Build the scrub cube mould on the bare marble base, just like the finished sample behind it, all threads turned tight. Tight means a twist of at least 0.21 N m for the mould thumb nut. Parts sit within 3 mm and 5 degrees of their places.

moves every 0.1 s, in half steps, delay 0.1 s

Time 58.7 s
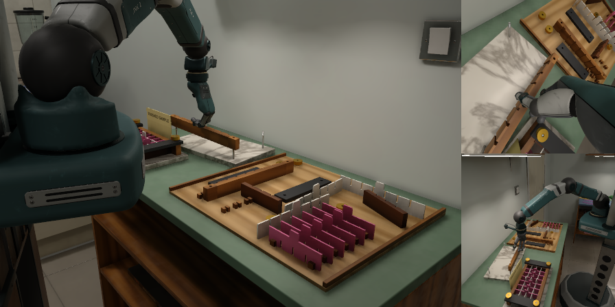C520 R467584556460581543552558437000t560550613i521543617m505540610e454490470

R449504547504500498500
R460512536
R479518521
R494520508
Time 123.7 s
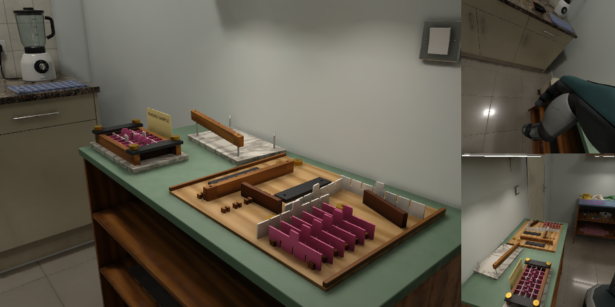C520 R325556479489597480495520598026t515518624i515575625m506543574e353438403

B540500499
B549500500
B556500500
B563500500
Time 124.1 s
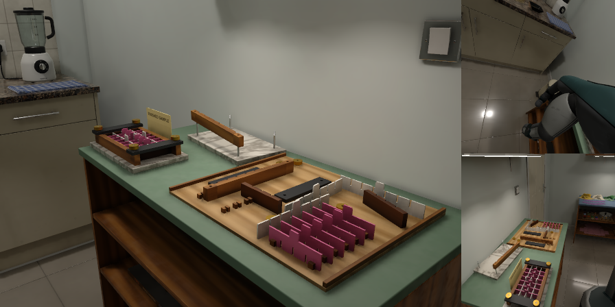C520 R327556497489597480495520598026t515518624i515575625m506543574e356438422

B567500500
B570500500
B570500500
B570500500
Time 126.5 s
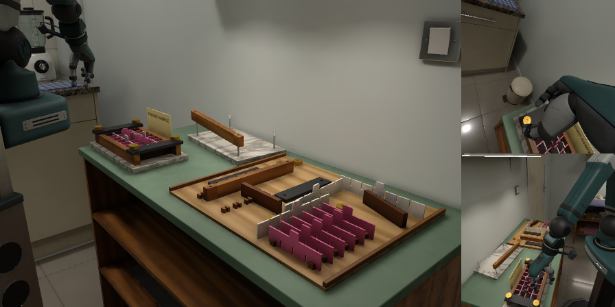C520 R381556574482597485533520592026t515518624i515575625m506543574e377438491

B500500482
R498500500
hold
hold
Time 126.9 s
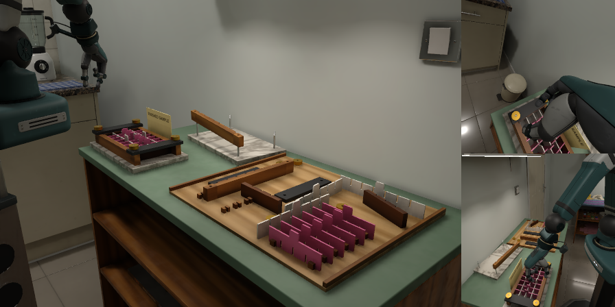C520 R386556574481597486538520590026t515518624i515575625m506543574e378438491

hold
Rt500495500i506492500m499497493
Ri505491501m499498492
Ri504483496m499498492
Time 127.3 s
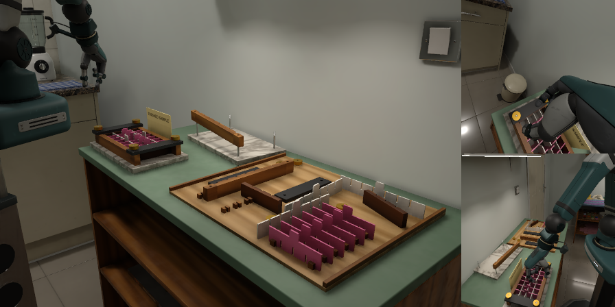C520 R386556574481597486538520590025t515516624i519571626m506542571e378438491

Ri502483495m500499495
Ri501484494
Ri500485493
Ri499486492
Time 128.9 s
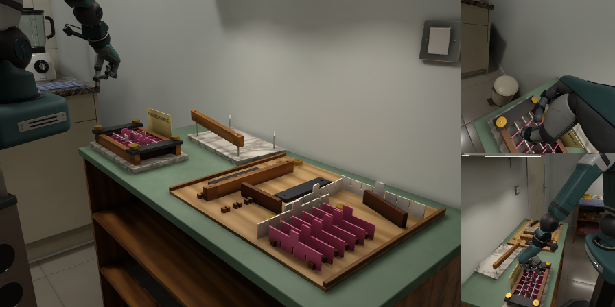C520 R401558579480598497551513585007t515513624i519530596m505540564e383440496

R626510532518534497500i500500495
R628512530520534497500i500500495
R628512530520532497500i500500495
R628514530520532497500i500500495
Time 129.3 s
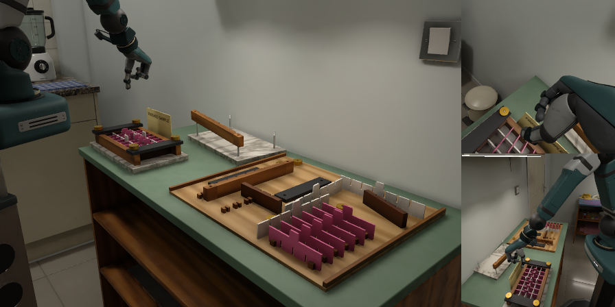C520 R426560586482597514570502571006t515513624i519529590m505540564e392444505

R623522528520530497500i500501495
R613534525520528497500i500501495
R581556517516520499500i500501495
R550578509510512499500i500501495
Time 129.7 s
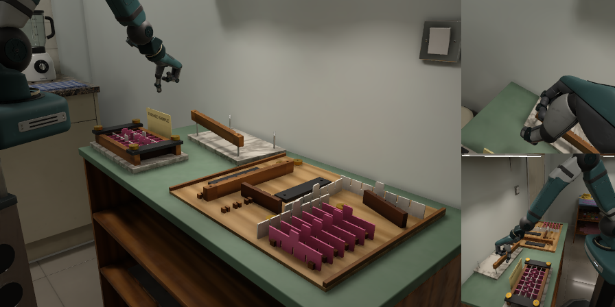C520 R449565593487595530583493556007t515513624i519530583m505540564e403452514

R524590503i500501495
R510588499i500502496
R504570498i500502496
R500548498i500502496
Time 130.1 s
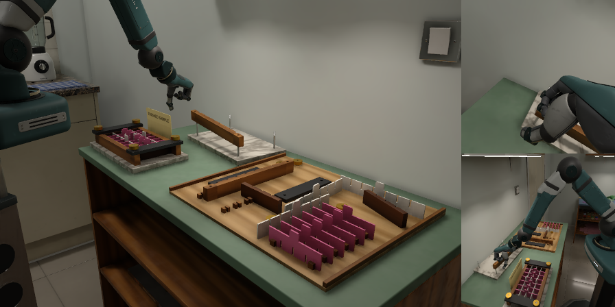C520 R454583594489594533585492553008t515513624i519532577m505540564e411463523

R500526498i501502496
Ri501502496
Ri501502496
Ri500503496
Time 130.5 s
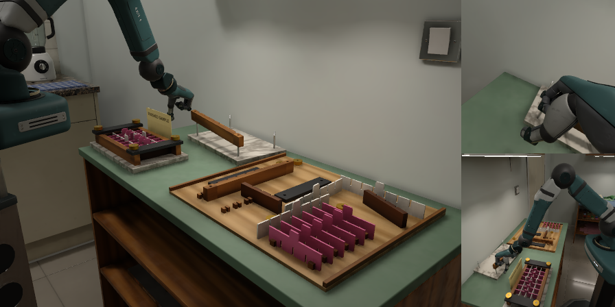C520 R454588594489594533585491553009t515513624i520534572m505540564e412465525

R500502500
R500514498i500503497
R500530498i500503497
R500538498i501503497
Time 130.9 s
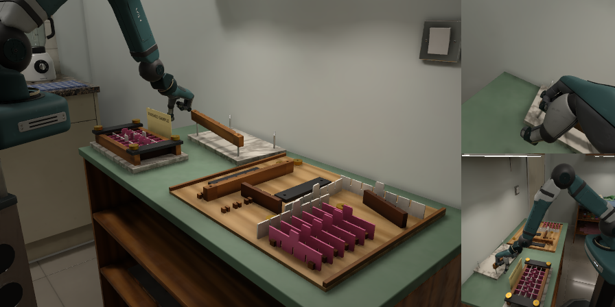C520 R454589594489594533585491553011t515513624i520538568m505540564e413466525

R500538498i501503497
R500532498i500502498
R500524498
R500514500
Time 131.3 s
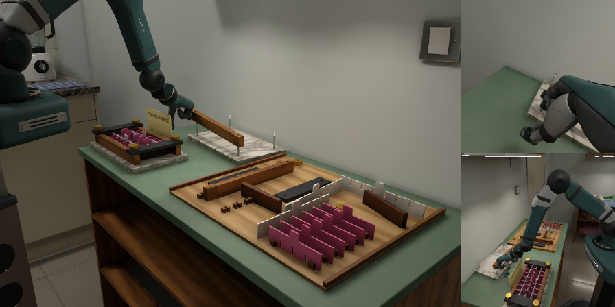C520 R454597594489594533585491553013t515513624i521542564m505540564e416472529

hold
hold
hold
R504500500
R506500502
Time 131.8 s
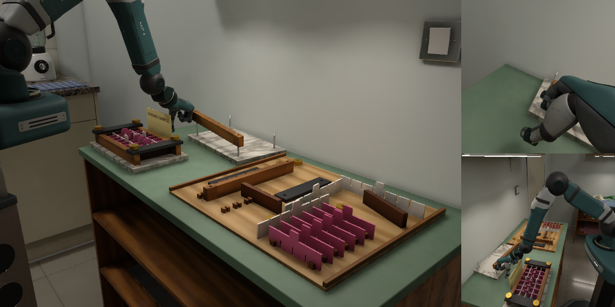C520 R454598594489594533585491553013t515513624i520542564m505540564e416472529

R508500502498500500500
R508500504
R508500504
R508500504
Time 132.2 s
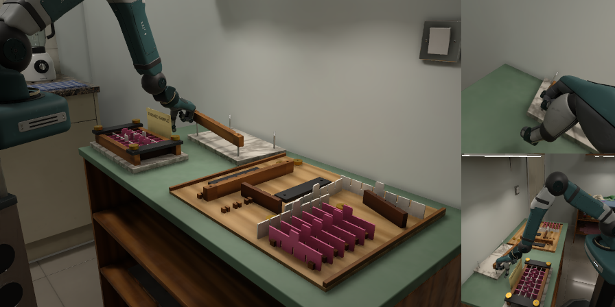C520 R455598594489594532584492553012t515514624i520542564m505540563e416473529

R502500500m500500501
R498500502m500501502
Rm500501503
Rm500502504
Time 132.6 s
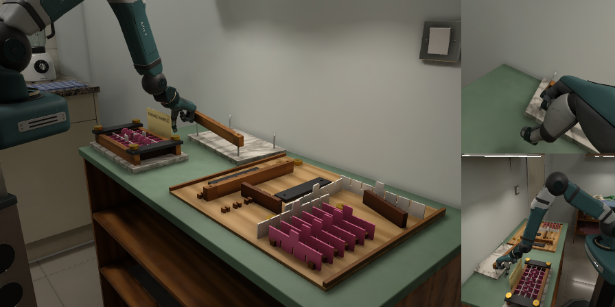C520 R456598593490594533584491553012t515514624i520542564m505540564e417473529

Rm501502503
hold
Rm501500500
R502500508m500499498
R503500510m499499496
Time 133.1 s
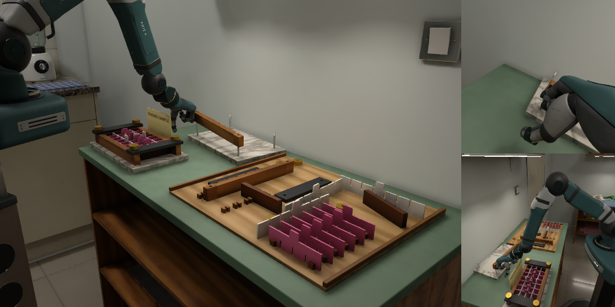C520 R456598593490594533584490553012t515514624i520542564m506540564e417473529

R505500512m498499496
R505500514m498500499
R505502514m499501503
R503502516m501502507
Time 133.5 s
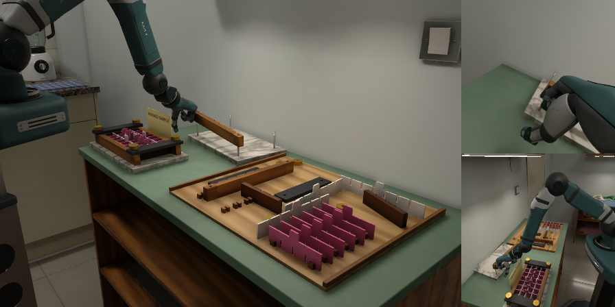C520 R457598593491594533584489553012t515513624i520542564m503539559e417473529

R503504518500500504500m503502507
R503504522m504502507
R502504526
Rm502504506
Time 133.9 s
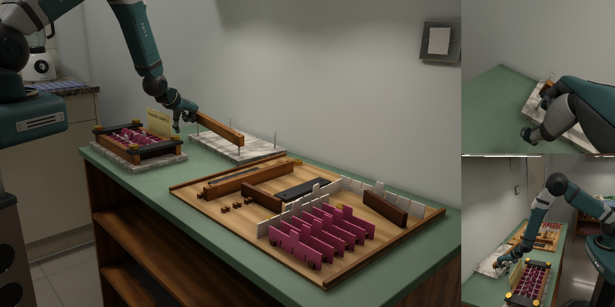C520 R458598592494594534584487552011t515513624i520542564m507538561e418474529

Rm501505505
Rm499505504
R486506535m497505504
Rm496504505
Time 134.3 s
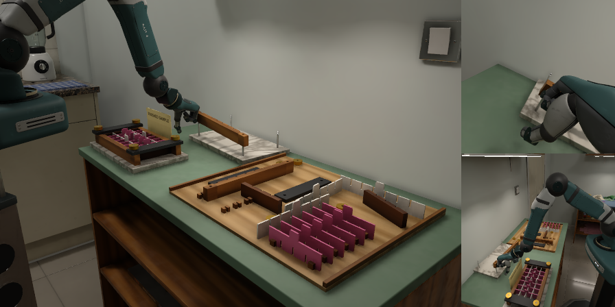C520 R460598591495594534584485552012t515514624i520542564m506540561e419474528

Rm497503506
R485504541m498502507
R485504543m501501508
R483504547m503501508
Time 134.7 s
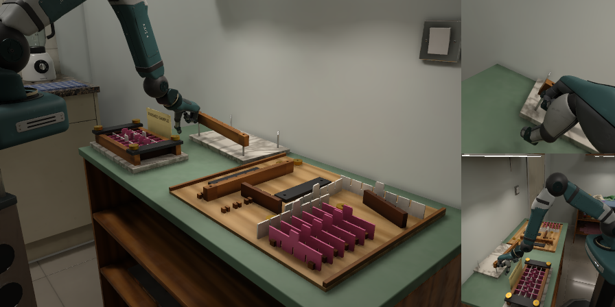C520 R460598591494593535585486551012t515514624i520542564m503540563e419474528

R483504549
Rm503504506
R485506547491494509500m502505504
R485506545m501507503
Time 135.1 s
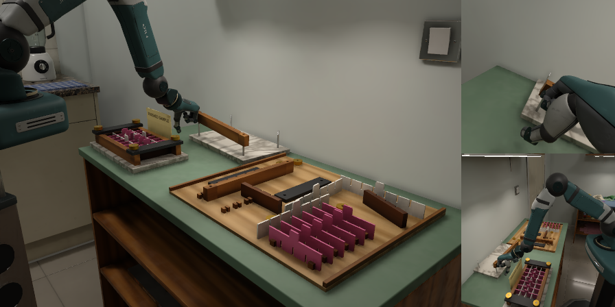C520 R459598592494593536585486550012t515514624i520542564m508539565e419474528

Rm499507502
Rm497506502
R487506547m497504503
Rm497501504
R485506551m497498506
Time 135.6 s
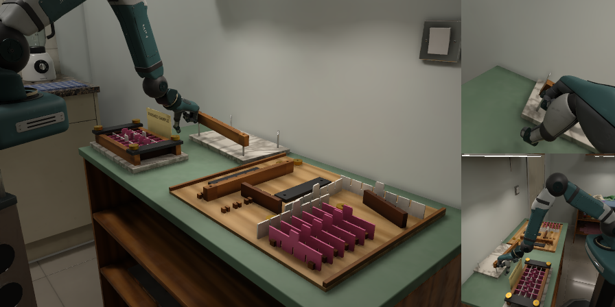C520 R459598592494593537586486550014t515513624i520542564m506543563e419474529

R485506553m497498505
Rm498498505
R485504549m500499505
Rm502500504
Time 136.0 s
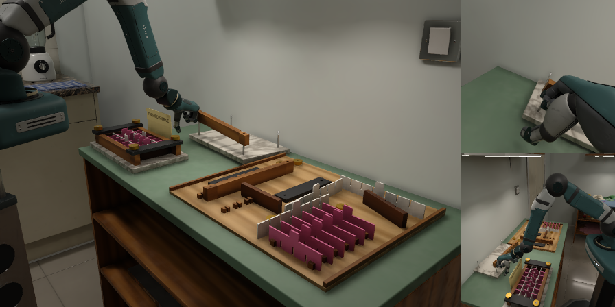C520 R459598593494593537586486550011t515514624i520542564m503538565e419474529

Rm504503502
Rm503506501
R485506545m503506501
R485506547489492509500m500507502
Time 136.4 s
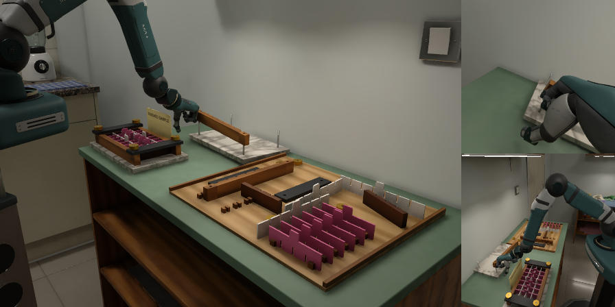C520 R459598593494593537585486550012t515514624i520542564m507540564e418474529

R485506549m498506503
R485506551m496505504
Rm497501506
R483508553m497499507
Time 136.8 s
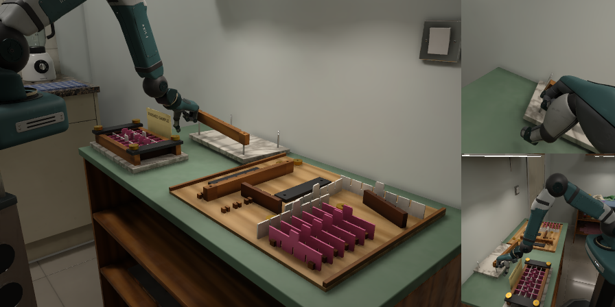C520 R459598593494592538586486550014t515514624i520542564m506544563e418475529

Rm497498506
Rm498498505
Rm500498503
Rm502499500
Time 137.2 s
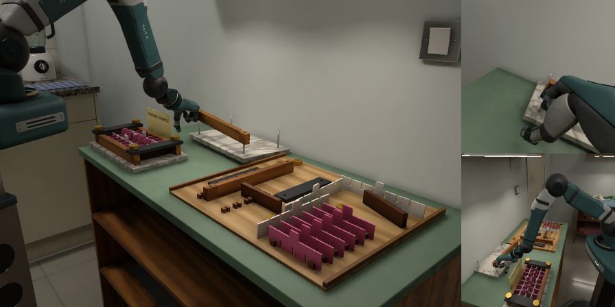C520 R459598594494592538586485549012t515513624i520542564m503539566e418475529

Rm504502498
Rm504505499
R483506549m503506502
Rm500507503
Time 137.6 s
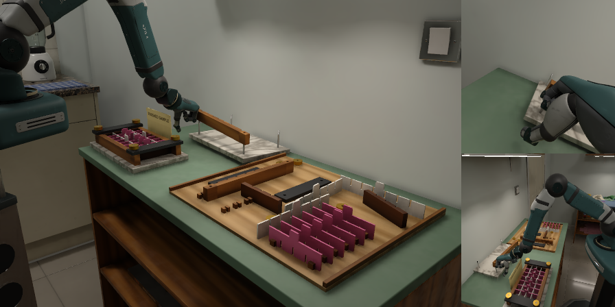C520 R459598594494592538585486550012t515514624i520542564m508539561e418475529

R485508549m498506503
Rm496504505
Rm497501507
Rm497500508
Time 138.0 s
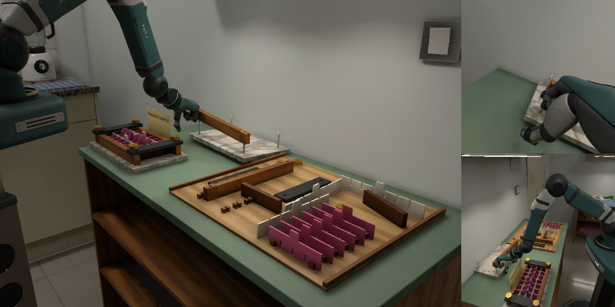C520 R459598594494592538585485550014t515514624i520542564m506543562e418475529

Rm498500508
Rm499499507
Rm501499506
R479508555m503501503
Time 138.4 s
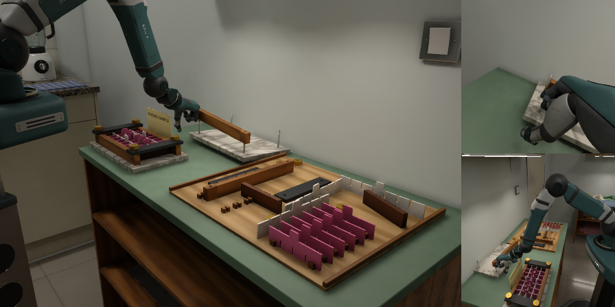C520 R460598594495593537585484551012t515514624i520542564m503539566e419475529

Rm504503500
R479510555m503504498
Rm503505499
Rm501505500
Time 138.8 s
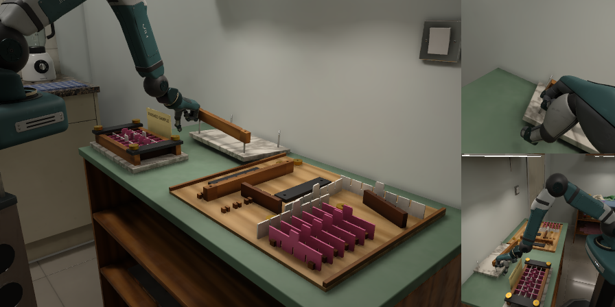C520 R460597594495593537584484551012t515514624i520542564m507539563e419475529

R477512553491496515500m500505502
Rm497504504
Rm497501507
Rm497500508
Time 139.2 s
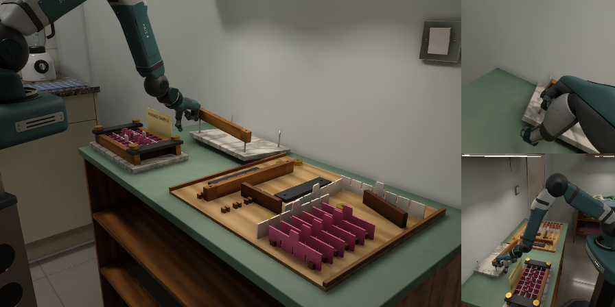C520 R460597594496593537584483551014t515513624i520542564m506543562e419475529

R474514557m498500508
Rm499500509
R474512559m501501508
Rm503503506
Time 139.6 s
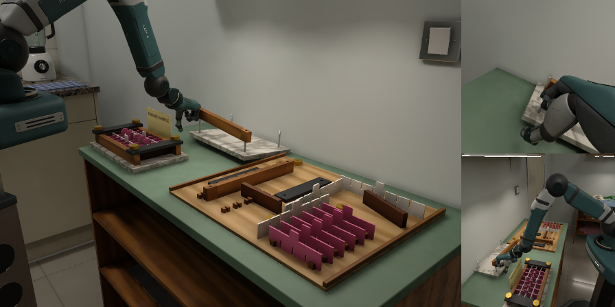C520 R461597594496593537585484551011t515514624i520542564m503538566e419475529

Rm503506503
Rm503507502
Rm503507502
Rm502507502
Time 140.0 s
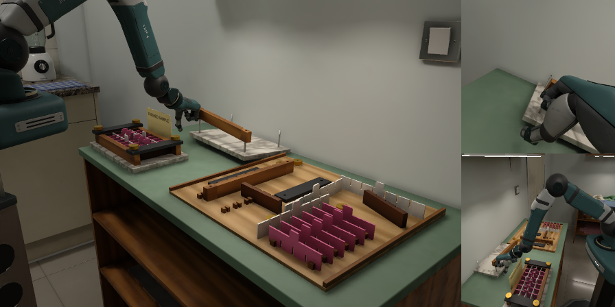C520 R460597594495592538585484550012t515514624i520542564m506541564e419475529

Rm500505502
R479512555m497503504
R478512557m497499506
Rm497499507
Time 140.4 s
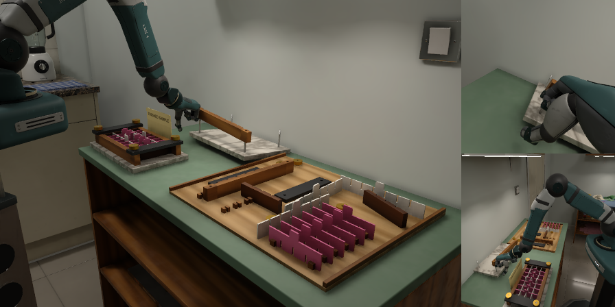C520 R460597594495593538585484550014t515514624i520542564m506543562e419475529

R478514559m497499507
R476514559m497500508
Rm499501507
Rm502504505
